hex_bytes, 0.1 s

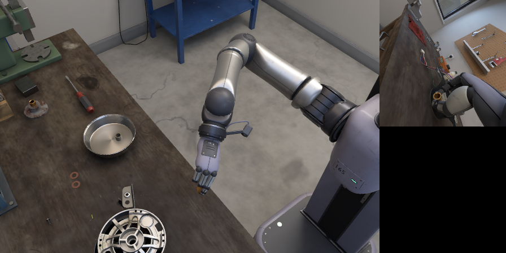R 15 729 411, -25 91 -32, -9 -35 -93, 7, tips 13 26 104, 13 52 105, 6 38 53, -8 36 47. Camera 1723, -2 77 63, 100 2 0

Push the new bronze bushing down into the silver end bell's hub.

7C985D7D67E68638C6FFF800800800800800800800800800800800800
